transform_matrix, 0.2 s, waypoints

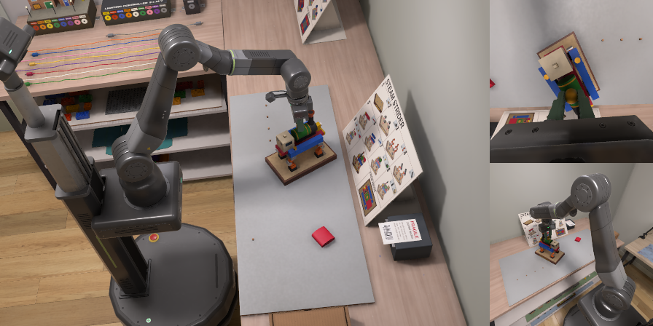R 611 98 195, 1 0 -100, -6 100 0, 22. Base. Camera 524 -1143 1548, -6 63 -77, 99 -5 -12
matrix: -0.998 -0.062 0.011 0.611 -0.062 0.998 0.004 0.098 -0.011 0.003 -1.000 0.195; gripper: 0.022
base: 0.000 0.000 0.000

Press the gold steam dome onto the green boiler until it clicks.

matrix: -0.998 -0.063 0.001 0.609 -0.063 0.998 -0.002 0.098 -0.001 -0.002 -1.000 0.179; gripper: 0.000
